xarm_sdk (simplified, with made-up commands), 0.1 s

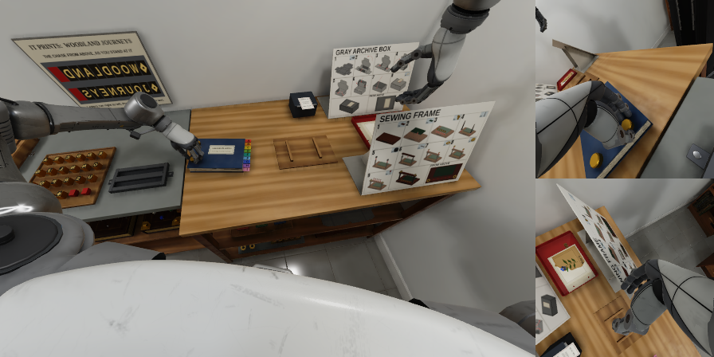R 666 -275 1236, 54 36 -76, -53 -55 -64, 60, tips 12 13 134, 25 88 135, 7 89 136, -11 89 131. L 533 393 933, 0 0 -100, 14 99 0, 24, tips 15 -31 134, 26 -71 136, 7 -71 135, -11 -43 71. Base. Head 9 57. Camera 125 11 1506, 53 9 -84, 16 -99 0
right.set_servo_cartesian([665.9, -274.8, 1235.7, -140.0, -5.9, -48.9])
right.set_gripper_position(488)
right.move_thumb(12.4, 12.7, 134.0)
right.move_index(24.9, 88.2, 135.4)
right.move_middle(6.8, 88.7, 135.6)
right.move_ring(-11.4, 88.7, 130.8)
left.set_servo_cartesian([532.8, 392.7, 933.0, -179.8, 0.0, 172.2])
left.set_gripper_position(199)
left.move_thumb(15.3, -30.6, 134.1)
left.move_index(25.8, -71.3, 136.2)
left.move_middle(6.8, -70.8, 135.4)
left.move_ring(-10.6, -43.3, 71.4)
base.move(0.0, 0.0, 0.0)
head.move(9.2, 57.3)

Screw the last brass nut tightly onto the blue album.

right.set_servo_cartesian([666.1, -274.4, 1235.7, -140.1, -6.0, -48.9])
right.set_gripper_position(485)
right.move_thumb(12.0, 12.8, 133.9)
right.move_index(24.8, 88.2, 135.4)
right.move_middle(6.8, 88.3, 135.6)
right.move_ring(-11.4, 88.3, 130.6)
left.set_servo_cartesian([532.8, 393.6, 931.3, -180.0, 0.0, 172.2])
left.set_gripper_position(160)
left.move_thumb(15.3, -31.6, 134.1)
left.move_index(25.8, -67.5, 135.2)
left.move_middle(6.8, -69.8, 135.4)
left.move_ring(-10.6, -43.3, 71.5)
